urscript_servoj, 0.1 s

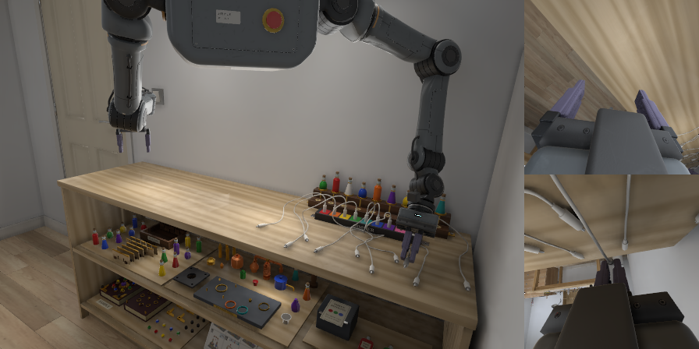R joints -8 76 -93 88 -18 18 132, -170 -423 59, -46 49 -74, -72 -70 -1, 10. L joints 26 10 -7 74 54 -105 -51, 544 347 206, 0 0 -100, 0 -100 0, 94. Torso joints 787. Base. Camera -800 120 479, 94 -21 -28, -21 -98 3
servoj([-0.1465, 1.3241, -1.6309, 1.5345, -0.3095, 0.3127, 2.3064]) # right
rq_move(227) # right
servoj([0.4461, 0.1750, -0.1211, 1.2959, 0.9380, -1.8325, -0.8867]) # left
rq_move(0) # left
set_torso([0.787])
set_base([0.000, 0.000, 0.0000])

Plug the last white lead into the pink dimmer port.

servoj([-0.1764, 1.4596, -1.6131, 1.7055, -0.1798, 0.1692, 2.3146]) # right
rq_move(255) # right
servoj([0.4455, 0.1758, -0.1217, 1.2969, 0.9384, -1.8328, -0.8863]) # left
set_base([0.000, 0.000, 0.0003])
